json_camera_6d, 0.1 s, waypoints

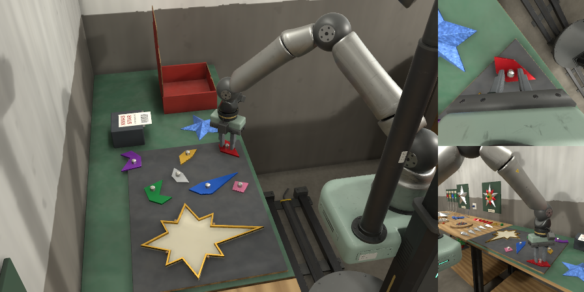R 29 -5 1482, 0 77 63, 89 29 -35, 28. Base. Camera 960, 1 -78 -63
{"arm": {"position": [0.029, -0.005, 1.482], "rotation": [0.453, -0.564, 0.691, 0.892, 0.291, -0.347], "gripper": 0.028}, "base": [0.000, 0.000, 0.000]}

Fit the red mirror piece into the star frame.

{"arm": {"position": [0.029, -0.006, 1.482], "rotation": [0.444, -0.561, 0.699, 0.896, 0.283, -0.343], "gripper": 0.000}, "base": [0.000, 0.000, 0.000]}
